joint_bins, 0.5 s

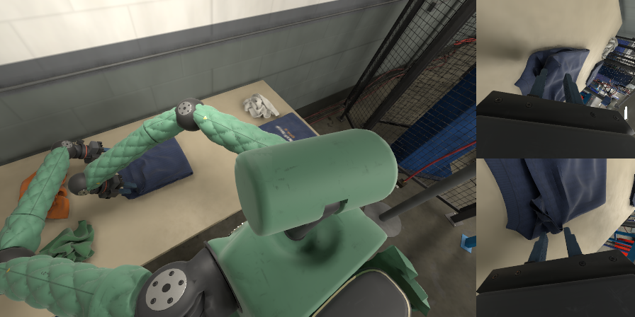R joints 88 -19 -119 67 -83 102 -92, 653 285 876, -3 -63 -78, -5 -78 63, 32. L joints 59 47 -70 73 122 -68 6, 881 289 874, -5 -77 -64, -4 -64 77, 33. Torso joints 754. Base. Camera 44 193 1828, 43 -38 -82, -55 -83 9

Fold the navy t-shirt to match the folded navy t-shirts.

143 158 149 173 125 101 142 93 153 139 112 155 87 120 171 94 128 128 128 128
